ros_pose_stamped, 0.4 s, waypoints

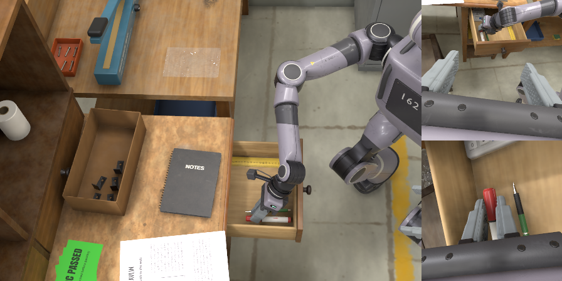R 640 -153 45, 53 -13 -84, -67 -66 -33, 18. L 458 183 381, 32 -76 -57, -89 -44 8, 94. Camera 1052 310 1534, -28 -44 -86, -76 64 -8
right_pose: {position: {x: 0.6405, y: -0.1526, z: 0.0453}, orientation: {x: -0.868, y: 0.407, z: -0.280, w: 0.058}}
right_gripper: {position: 0.0177}
left_pose: {position: {x: 0.4576, y: 0.1835, z: 0.3814}, orientation: {x: 0.761, y: -0.452, z: 0.374, w: 0.277}}
left_gripper: {position: 0.0940}

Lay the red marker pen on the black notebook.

right_pose: {position: {x: 0.6531, y: -0.1904, z: 0.1860}, orientation: {x: -0.889, y: 0.344, z: -0.298, w: 0.044}}
right_gripper: {position: 0.0004}
left_pose: {position: {x: 0.4573, y: 0.1836, z: 0.3817}, orientation: {x: 0.761, y: -0.452, z: 0.374, w: 0.277}}
